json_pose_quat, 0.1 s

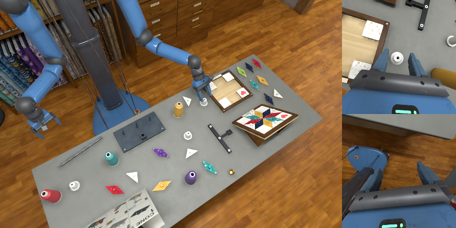R 323 -402 982, 7 -3 -100, 34 -94 5, 94. L 590 428 958, 59 5 -81, 9 -100 0, 54. Base. Camera 1042 -123 2005, -39 27 -88, 54 84 1
{"right": {"position": [0.323, -0.402, 0.982], "rotation": [0.021, 0.984, 0.174, 0.031], "gripper": 0.094}, "left": {"position": [0.590, 0.428, 0.958], "rotation": [0.014, -0.950, -0.042, -0.309], "gripper": 0.054}, "base": [0.000, 0.000, 0.000]}

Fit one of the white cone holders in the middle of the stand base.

{"right": {"position": [0.324, -0.402, 0.982]}, "left": {"position": [0.591, 0.428, 0.939]}}
